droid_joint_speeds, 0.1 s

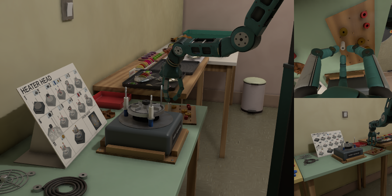R joints 65 19 66 -18 -49 -152, 252 -433 74, 0 1 -100, -7 100 1, 24, tips 0 -20 153, 18 10 153, -18 10 152. Torso joints 839. Base. Camera 1060 747 517, -48 -82 -30, -87 50 1

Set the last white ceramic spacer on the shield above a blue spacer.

[0.01, 0.08, -0.46, -0.11, 0.36, 0.16, 0.84, 0.000, 0.000, 0.000, 0.000, 0.000, 0.000, 0.000, 0.000, 0.000, 0.000, 0.000, 0.000, 0.00]
